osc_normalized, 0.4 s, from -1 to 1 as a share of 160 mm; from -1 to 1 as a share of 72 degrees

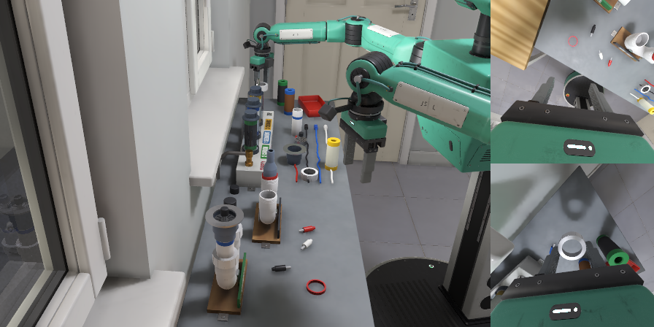R 507 -766 114, 0 -1 -100, -71 -70 1, 54. L 521 322 313, 0 0 -100, 11 -99 0, 70. Base. Camera 909 1187 828, -15 -86 -48, -99 17 1

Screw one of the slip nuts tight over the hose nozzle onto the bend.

[-0.080, 0.171, 0.547, 0.001, -0.001, 0.028, 0.28, 0.000, 0.000, 0.000, 0.000, 0.000, 0.000, -0.28, 0.000, 0.000, 0.000]
